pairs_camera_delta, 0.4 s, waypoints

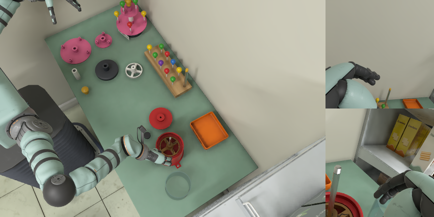R 7 193 1178, 33 9 94, 79 52 -33, 36, tips 12 15 104, 18 63 105, 4 64 105. L -343 -334 1024, 51 83 22, -81 55 -21, 81, tips 13 10 103, 18 -89 104, 3 -89 105. Camera 1335, 0 -39 -92

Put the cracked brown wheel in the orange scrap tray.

R: position x=-4 y=-22 z=-3 rotation rx=+9.0 ry=-1.2 rz=-2.3 grip=+1 thumb thumb_x=+0 thumb_y=-1 thumb_z=+0 index index_x=+0 index_y=+0 index_z=+0 middle middle_x=+0 middle_y=+0 middle_z=+0 | L: position x=+0 y=+0 z=+0 rotation rx=+0.0 ry=+0.1 rz=+0.0
